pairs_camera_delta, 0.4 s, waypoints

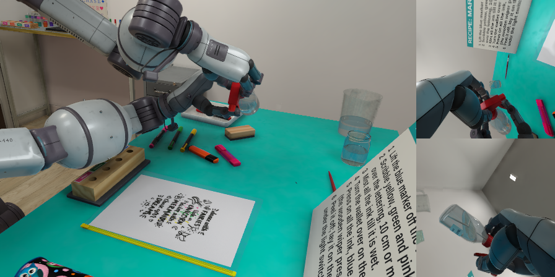R 74 -103 810, 88 28 -38, 33 -94 7, 52, tips 21 21 153, 34 94 155, 8 93 155. L 67 -124 771, 28 24 93, -92 -20 33, 16, tips 22 -40 153, 34 -76 154, 9 -76 154. Base. Camera 450, 4 -90 -43

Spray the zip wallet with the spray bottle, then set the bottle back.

R: position x=+2 y=-3 z=+5 rotation rx=+0.0 ry=-0.1 rz=-0.1 grip=+12 thumb thumb_x=+0 thumb_y=-4 thumb_z=+0 index index_x=+0 index_y=+7 index_z=-1 middle middle_x=+1 middle_y=+11 middle_z=-1 | L: position x=+1 y=-3 z=+4 rotation rx=+0.4 ry=+0.1 rz=+0.0 grip=-15 thumb thumb_x=+2 thumb_y=-33 thumb_z=-13 index index_x=-3 index_y=+16 index_z=-6 middle middle_x=-2 middle_y=+17 middle_z=-9 | base forward=+0 left=+0 turn_left=+0.0
